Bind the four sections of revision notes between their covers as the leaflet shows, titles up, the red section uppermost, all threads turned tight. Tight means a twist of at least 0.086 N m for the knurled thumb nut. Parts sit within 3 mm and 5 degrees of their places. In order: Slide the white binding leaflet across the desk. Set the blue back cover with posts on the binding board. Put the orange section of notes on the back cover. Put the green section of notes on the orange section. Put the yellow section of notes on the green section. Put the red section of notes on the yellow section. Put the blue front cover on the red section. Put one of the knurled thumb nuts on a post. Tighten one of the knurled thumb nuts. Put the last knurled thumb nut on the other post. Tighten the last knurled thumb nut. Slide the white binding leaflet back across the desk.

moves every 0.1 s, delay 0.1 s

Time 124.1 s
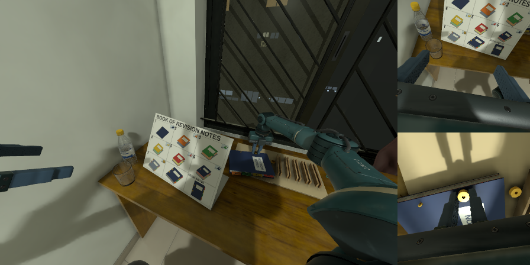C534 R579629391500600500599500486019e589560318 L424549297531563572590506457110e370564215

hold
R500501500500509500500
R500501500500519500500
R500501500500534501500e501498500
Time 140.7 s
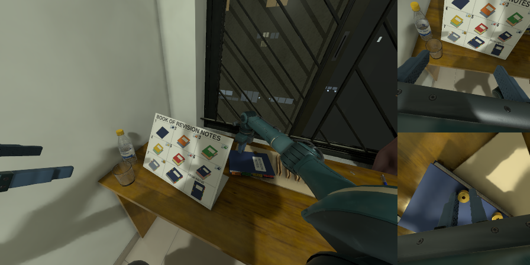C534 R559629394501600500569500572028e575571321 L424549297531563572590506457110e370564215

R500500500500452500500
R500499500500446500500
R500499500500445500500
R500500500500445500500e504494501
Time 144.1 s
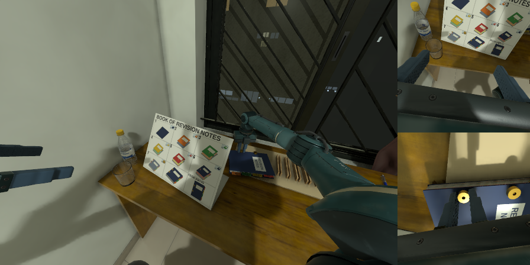C534 R559629394500600500600500499019e578565322 L424550297531563572590506457110e370564215

R500500500500535500500
R500500500500548500500e501499500
R500500500500554500500
R500500500500556500500
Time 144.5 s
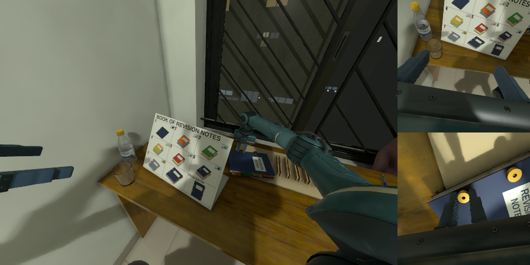C534 R559629394500600500584500446019e578564322 L424549297531563572590506457110e370564215

R500500500500557500500
R500500500500556500500
R500500500500557500500
R500500500501557500500
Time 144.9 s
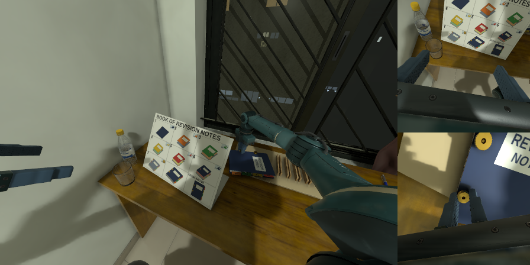C534 R559629394501600500517500401019e578566322 L424549297531563572590506457110e370564215

R500500500501556501500e502500500
R500500500500556501500
R500500500500557500500
R500500500500557500500
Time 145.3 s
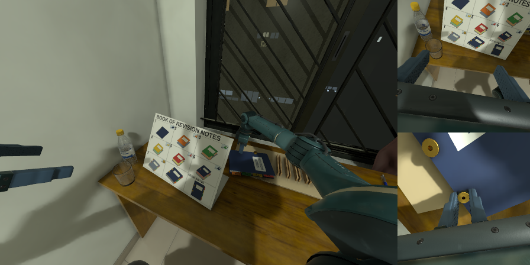C534 R559629394500600500438500421019e578566321 L424549297531563572590506457110e370564215

R500500499500556500500
R500500499500556501500
R500500500500557501500
R500500500500557500500e499500500
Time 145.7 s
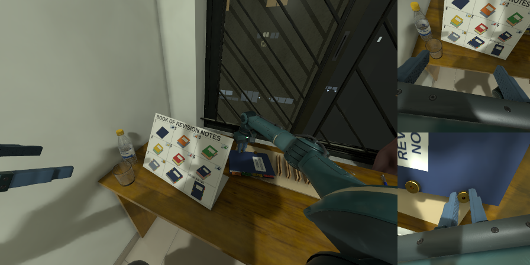C534 R559629394500600500400500492019e577568321 L424549297531563572590506457110e370564215

R500500500500556500500
R500500500500556500500
R500500500500557500500
R500500500501557500500
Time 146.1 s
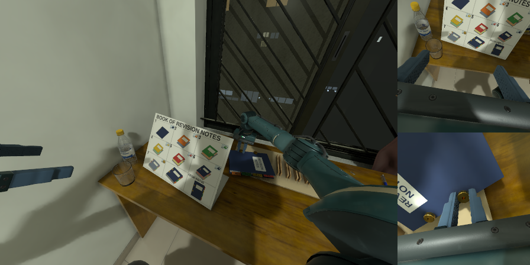C534 R559629394501600500427501569019e576569321 L424549297531563572590506457110e370564215

R500500500501556500500
R500500500500556501500
R500500500501556501500e502501499
R500500500501556500500
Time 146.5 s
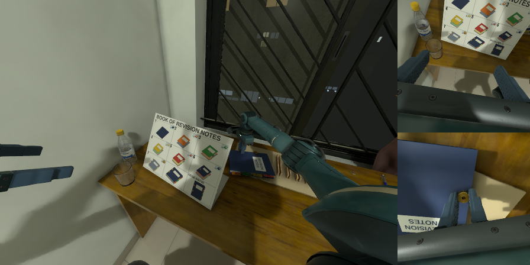C534 R559629394500600500501500600019e576570321 L424549297531563572590506457110e370564215

R500500500500557500500
R500500500500555500500
R500500500500542500500
R500500500500527500500
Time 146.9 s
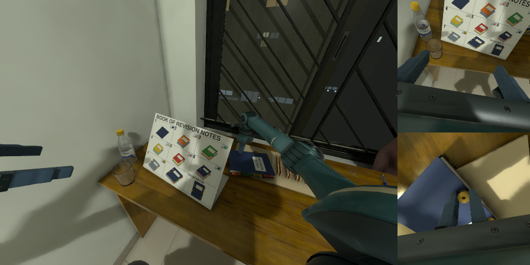C534 R559629394501600500573500569019e575571321 L424549297531563572590506457110e370564215

R500500500500513500500
hold
hold
R500499500500492500510
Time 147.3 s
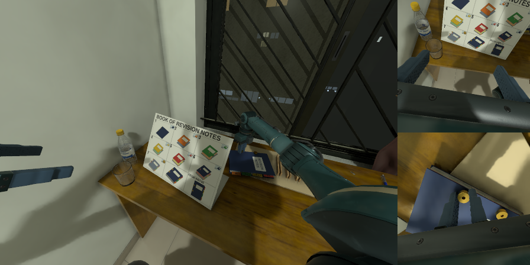C534 R559629394501600500583500555019e575571321 L424549297531563572590506457110e370564215

R500499500500481500500
R500499500500465500500
R500500500500452500500
R500500500500445500500e504495500
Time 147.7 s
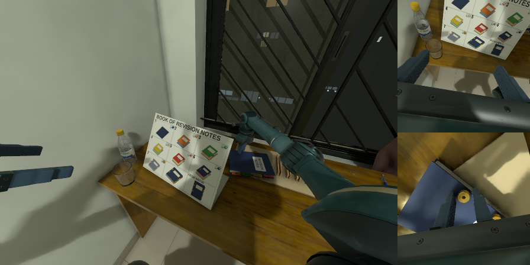C534 R559629394501600500557500582029e575571321 L424549297531563572590506457110e370564215

R500500500500444500500
R500499500500444500500
R500500500500443500500
R500500500500444500500
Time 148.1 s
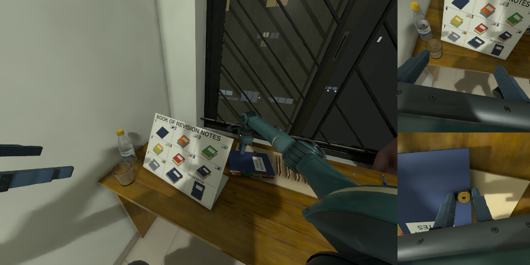C534 R559629394500600500489500599029e576570321 L424549297531563572590506457110e370564215

R500500500500444500500
R500500500500444500500
R500500500500444499500e502494502
R500500500500444499500
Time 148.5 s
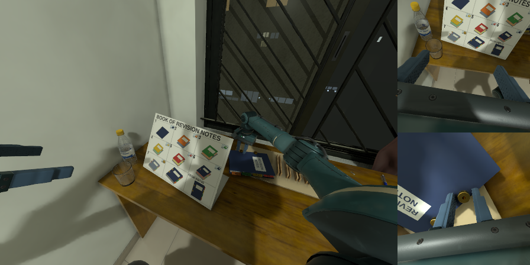C534 R559629394500600500414500550029e577568321 L424549297531563572590506457110e370564215

R500500500500444500500
R500500500499445500500
R500500500500444499500
R500500500500443499500
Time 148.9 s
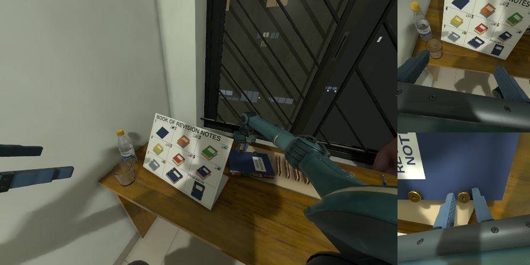C534 R559629394500600500404500471029e578567321 L424550297531563572590506457110e370564215

R501500500500443500500
R499499501500444500500
R500500500500444500500
R500500500500444499500e502495501
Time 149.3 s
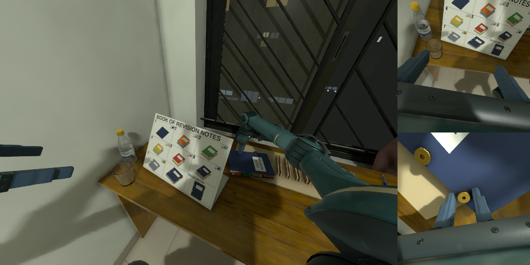C534 R559629394500600501457501410029e578567321 L424550297531563572590506457110e370564215

R500500500500444499500
R500500500500444500500
R500500500500444500500
R501500500500444499500
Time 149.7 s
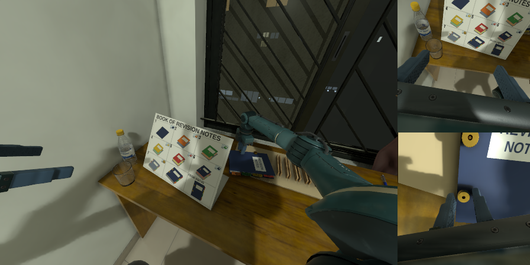C534 R559629394500600500538500407029e578565322 L424550297531563572590506457110e370564215

R500500500500445499500
R500500500500444500500
R500500500500446500471
R500500500500458500500
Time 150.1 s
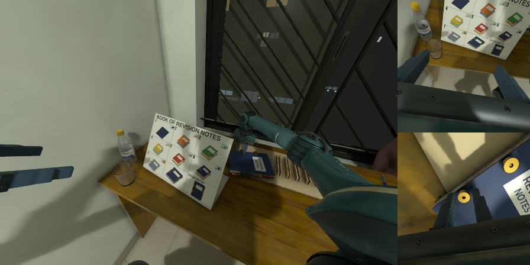C534 R559629394500600500593500464028e579565322 L424550297531563572590506457110e370564215

R500500500500473500500
R500500500500487500500
hold
hold
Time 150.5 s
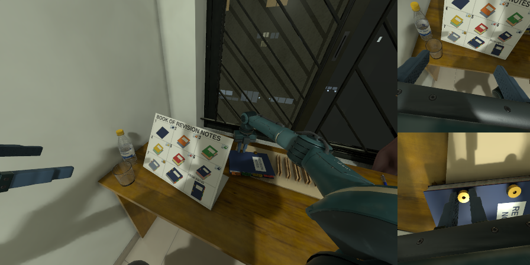C534 R559629394500600500600500498019e579565322 L424550297531563572590506457110e370564215

R500500500500508500500e501497501
R500500500500519500500
R500500500500535500500
R500500500500548500500
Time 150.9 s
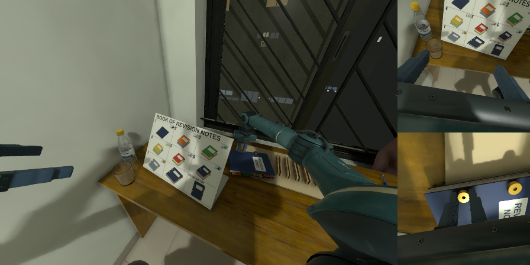C534 R559629394500600500598500479019e579564322 L424549297531563572590506457110e370564215

R500500500500554500500
R500500500500556500500
R500500500500556501500
R500500500500556501500e500499500
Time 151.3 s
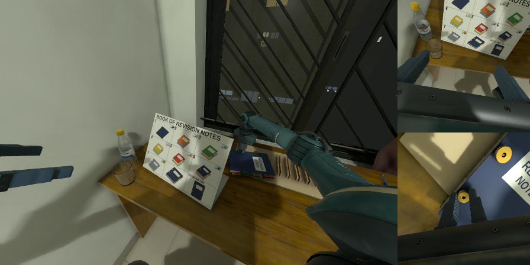C534 R559629394501600500554500416019e578565322 L424549297531563572590506457110e370564215

R500500500500556500500
R500500500500556500500
R500500500500556500500
R500500500500557500500
